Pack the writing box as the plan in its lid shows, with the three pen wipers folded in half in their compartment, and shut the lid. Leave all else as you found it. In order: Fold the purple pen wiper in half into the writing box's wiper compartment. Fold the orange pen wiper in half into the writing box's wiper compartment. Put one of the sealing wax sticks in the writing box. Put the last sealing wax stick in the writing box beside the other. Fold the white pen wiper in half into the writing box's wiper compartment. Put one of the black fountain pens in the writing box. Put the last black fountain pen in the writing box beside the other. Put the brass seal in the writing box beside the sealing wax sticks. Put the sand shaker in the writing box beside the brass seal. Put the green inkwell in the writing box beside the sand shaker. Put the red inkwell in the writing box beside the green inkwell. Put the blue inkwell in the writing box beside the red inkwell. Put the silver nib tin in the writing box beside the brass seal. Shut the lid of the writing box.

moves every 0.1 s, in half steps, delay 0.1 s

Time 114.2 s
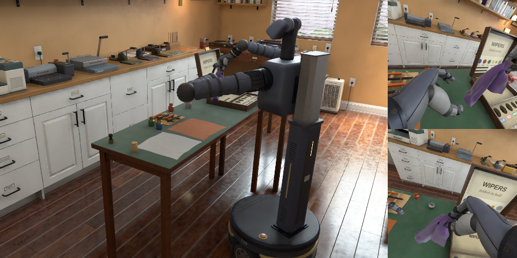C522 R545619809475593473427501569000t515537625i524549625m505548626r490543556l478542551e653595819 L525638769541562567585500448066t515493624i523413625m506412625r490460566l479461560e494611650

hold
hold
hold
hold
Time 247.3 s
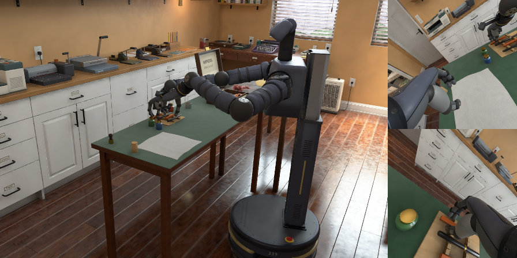C522 R445675746500600500414500551018t515530625i523563625m506564626r490540566l478539560e544619757 L475637649495599511593509463039t514480624i524426625m506426625r490460566l479461560e550606572

hold
hold
hold
R500498500500500498500t500504500i500496500m500495500
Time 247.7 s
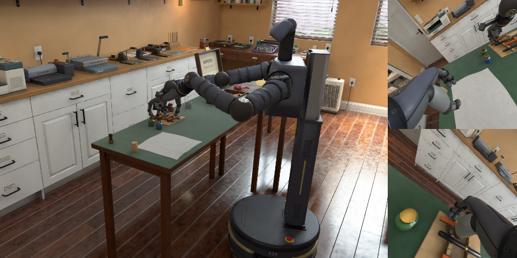C522 R445676746500600500414500551018t515530625i523563625m506564626r490540566l478539560e544620757 L475637649495599511593509463039t514480624i524426625m506426625r490460566l479461560e550606572

Rt500506500m500494500
R502498500t500506499i500496500m500494499
R502498500t500506499i500495500m500494499
Rt501503499i500499500m500498499
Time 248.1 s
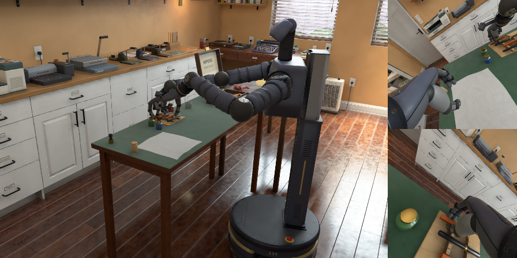C522 R445675746501600500414501551009t515535625i524559626m506558626r490540566l478539560e544619756 L475637649495599511593509463039t514480624i524426625m506426625r490460566l479461560e550606572

Rt501508498i500498499m500497499r500500499l501500499
Rt501513496i499496498m500495497r500500497l501500497
Rt501514496i499494498
Ri499493498m499493497r500500497l501500497
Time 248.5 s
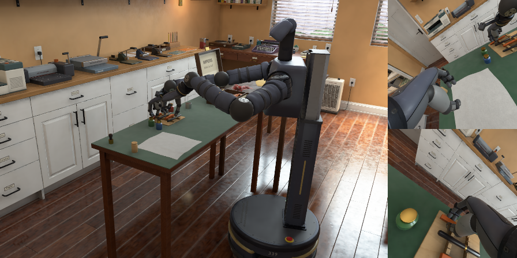C522 R445675746501600500414501551008t515536624i524559625m507558625r490540564l479539557e544619756 L475637649495599511593509463039t514480624i524426625m506426625r490460566l479461560e550606572

Rr500500497
Rr500500497l500500498
R500498500r500500497l500500498
R500496500502500500500
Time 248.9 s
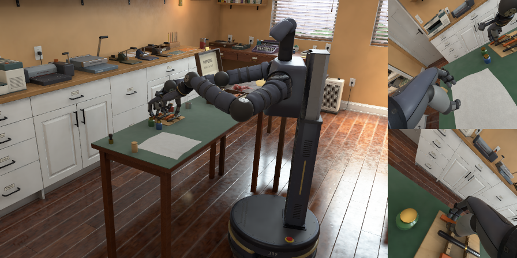C522 R445675746501600500414501551007t515536625i524559625m506558625r490540560l479539554e544619756 L475637649495599511593509463039t514480624i524426625m506426625r490460566l479461560e550606572

R500492500r500501497l500501498
R502488500
R502482502500500502500
R502478502r500501499l500501499e500488518
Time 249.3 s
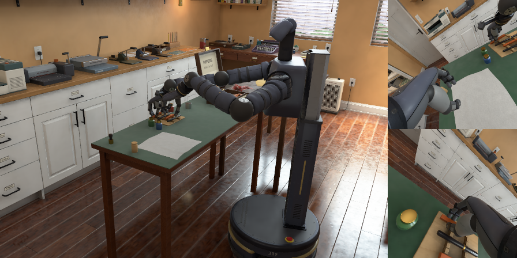C522 R445673746500600501414500551007t515536625i524559625m506558625r490541557l479540552e544619758 L475637649495599512593509463039t514480624i524426625m506426625r490460566l479461560e550606572

R507476505
R515474505498498500500
R522472508496498501500r499501499l500501499
R525474511494498501500
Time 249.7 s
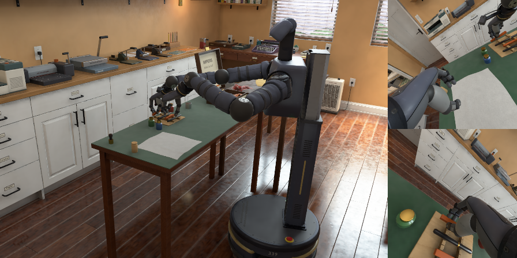C522 R448667747499600499413499550007t515536625i524559625m506558625r490542557l478542551e545617766 L475637649495599512593509463039t514480624i524426625m506426625r490460566l479461560e550606572

R520480510
R513488505498500500500
R506494501
hold
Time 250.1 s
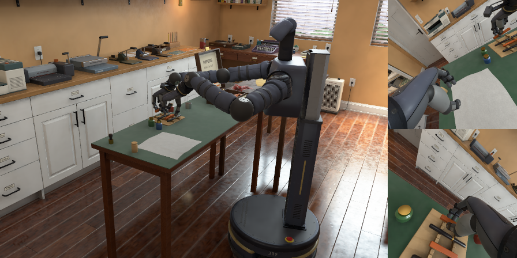C522 R451664748498600498413500550007t515536625i524559625m506558625r490542556l478542551e547618772 L475637649495599512593509463039t514480624i524426625m506426625r490460566l479461560e550606572

hold
hold
R507496505
R517494511
R533490522
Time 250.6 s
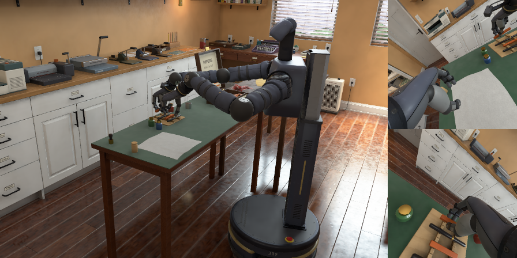C522 R452664748498600498413500550007t515536625i524559625m506558625r490542556l478542551e548618774 L475637649495599512593509463039t514480624i524426625m506426625r490460566l479461560e550606572

R549486531
R561482538
R568480543e545500580
R572480544e549496580
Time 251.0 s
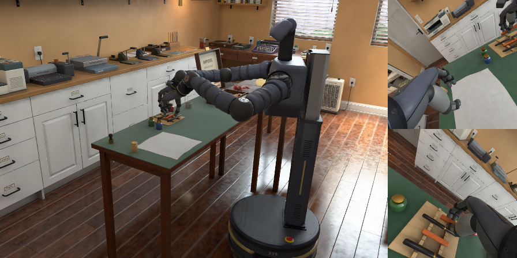C522 R462661755498600498413499550007t515536625i524559625m506558625r490542556l478542551e555619789 L475637649495599512593509463039t514480624i524426625m506426625r490460566l479461560e550606572

R572480544498498498500
R572482544
R571484545
R571484545498500500500
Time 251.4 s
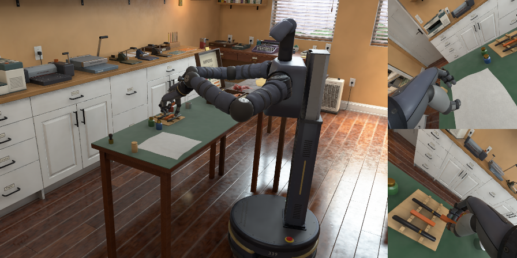C522 R478657765498600497413500549007t515536625i524559625m506558625r490542556l478542551e567619804 L475637649495599512593509463039t514480624i524426625m506426625r490460566l479461560e550606572

R572486544
R573488546
R571490547e568484551
R573494546
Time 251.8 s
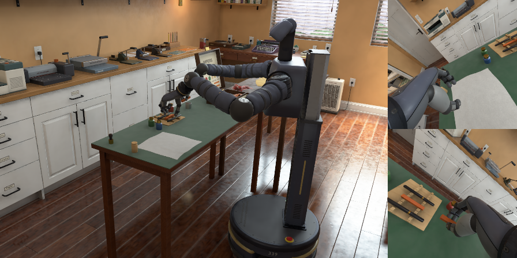C522 R493654774497600496413499549007t515536625i524559625m506558625r490542556l478542551e581618815 L475637649495599512593509463039t514480624i524426625m506426625r490460566l479461560e550606572

R572494544498500500500
R572498544
R571498547
R571500547498498500500
